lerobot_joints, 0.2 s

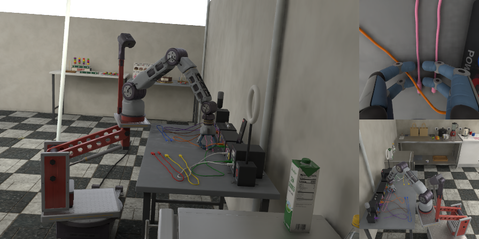R joints 52 48 95 -1 35 -32, 663 -486 800, 2 -4 -100, 95 -32 3, 12, tips 18 -14 131, 18 14 131, -18 14 131, -18 -14 131. Torso joints 389. Base. Camera -95 -2401 1420, 28 94 -21, 96 -27 7
{"j1.pos": 52.2, "j2.pos": 47.7, "j3.pos": 94.6, "j4.pos": -1.1, "j5.pos": 35.2, "j6.pos": -32.5, "grip.pos": 9, "thumb_x.pos": 18.4, "thumb_y.pos": -14.1, "thumb_z.pos": 130.5, "index_x.pos": 18.4, "index_y.pos": 13.8, "index_z.pos": 130.7, "middle_x.pos": -18.4, "middle_y.pos": 13.9, "middle_z.pos": 130.6, "ring_x.pos": -18.4, "ring_y.pos": -14.0, "ring_z.pos": 130.8, "t1.pos": 388.6, "forward.pos": 0.0, "left.pos": 0.0, "turn_left.pos": 0.0}

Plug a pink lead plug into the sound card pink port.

{"j1.pos": 52.2, "j2.pos": 47.7, "j3.pos": 94.6, "j4.pos": -1.1, "j5.pos": 35.1, "j6.pos": -32.5, "grip.pos": 4, "thumb_x.pos": 18.4, "thumb_y.pos": -10.6, "thumb_z.pos": 130.5, "index_x.pos": 18.4, "index_y.pos": 8.9, "index_z.pos": 130.7, "middle_x.pos": -18.4, "middle_y.pos": 8.9, "middle_z.pos": 130.6, "ring_x.pos": -18.4, "ring_y.pos": -9.0, "ring_z.pos": 130.8, "t1.pos": 388.6, "forward.pos": -0.1, "left.pos": -0.1, "turn_left.pos": 0.0}
